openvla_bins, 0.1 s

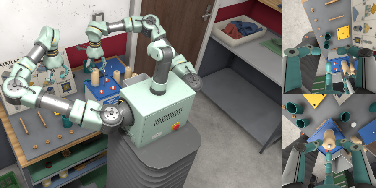R -256 -146 1533, -11 72 68, 59 -51 63, 39, tips 0 -28 147, 23 13 147, -24 14 147. L -416 -75 1340, -10 72 68, -76 -50 41, 43, tips 0 30 132, 26 -15 132, -26 -15 132. Base. Camera 2065, 11 -72 -68

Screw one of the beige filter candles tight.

128 128 128 132 98 99 70 128 128 128 128 128 128 128 128 128 128 128 128 128 128 128 78 128 128 128 128 128 128 128 128 128 128 128 128
